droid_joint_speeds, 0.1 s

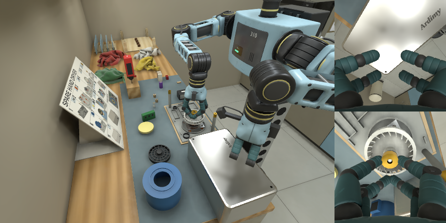R joints 84 -2 -90 86 -99 85 121, 399 121 960, 6 8 -100, -83 56 -1, 20, tips 19 -18 130, 19 18 131, -19 5 127, -19 -5 127. L joints 120 91 -110 115 -86 99 -114, 382 414 1043, 0 -1 -100, -74 -67 0, 28, tips 19 22 110, 19 -22 109, -19 -22 109, -19 22 109. Torso joints 723. Base. Camera 655 659 1440, -20 -76 -62, -96 28 -3

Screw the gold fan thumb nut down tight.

[-0.03, 0.03, 0.03, 0.04, -0.10, 0.12, 1.51, 0.96, 0.000, 0.000, 0.000, 0.000, 0.000, 0.000, 0.000, 0.000, 0.000, 0.000, 0.000, 0.000, 0.00, 0.00, 0.00, 0.00, 0.00, 0.00, 0.00, 0.75, 0.000, 0.000, 0.000, 0.000, 0.000, 0.000, 0.000, 0.000, 0.000, 0.000, 0.000, 0.000, 0.000, 0.000, 0.000, 0.00]
